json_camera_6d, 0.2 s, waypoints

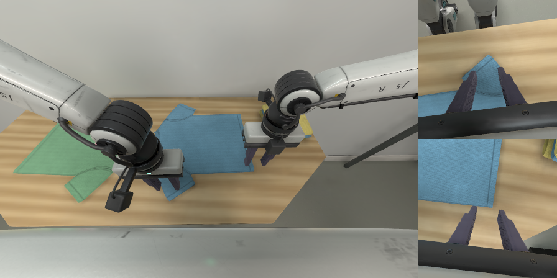R 152 73 453, 0 59 81, 100 -1 1, 44. L -121 135 408, 0 58 81, -100 2 -2, 44. Base. Head 0 54. Camera 1262, 0 -59 -81
{"right": {"position": [0.152, 0.073, 0.453], "rotation": [-0.013, -0.809, 0.588, 1.000, -0.011, 0.007], "gripper": 0.044}, "left": {"position": [-0.121, 0.135, 0.408], "rotation": [0.032, 0.812, -0.583, -0.999, 0.024, -0.021], "gripper": 0.044}, "base": [0.000, 0.000, 0.000], "head": [-0.001, 0.944]}

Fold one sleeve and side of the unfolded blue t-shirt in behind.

{"right": {"position": [0.152, 0.074, 0.459], "rotation": [0.143, -0.801, 0.582, 0.990, 0.115, -0.085], "gripper": 0.041}, "left": {"position": [-0.120, 0.141, 0.413], "rotation": [0.031, 0.810, -0.585, -1.000, 0.024, -0.020], "gripper": 0.044}, "base": [0.000, 0.000, 0.000], "head": [0.001, 0.943]}
